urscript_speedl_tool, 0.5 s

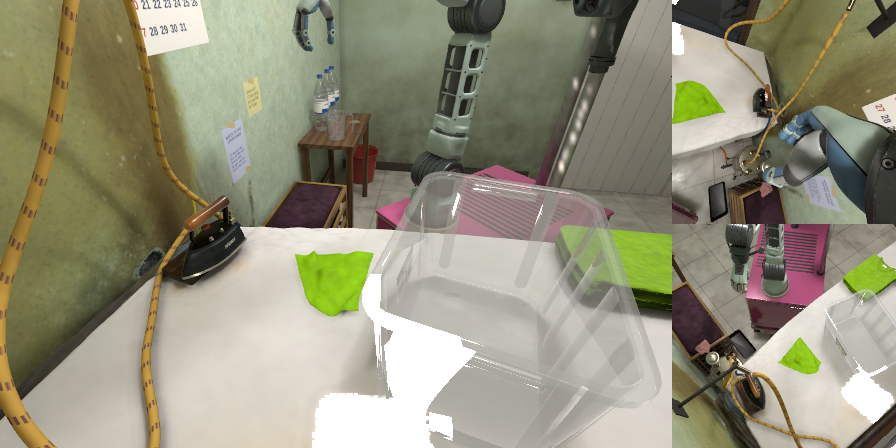R -42 86 868, 14 99 7, -86 15 -48, 43, tips 13 12 105, 18 66 106, 3 68 105, -10 68 102, -23 69 92. Camera 1327, -2 57 82, 100 3 0

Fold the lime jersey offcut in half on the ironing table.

speedl(in_tool([0.113, 0.199, 0.147, 0.31, 0.03, 0.10]), a=5)
rq_move(155)
set_thumb([0.000, 0.000, 0.000])
set_index([0.000, -0.003, 0.000])
set_middle([0.000, -0.005, 0.000])
set_ring([0.000, -0.002, 0.000])
set_little([0.000, 0.000, 0.000])
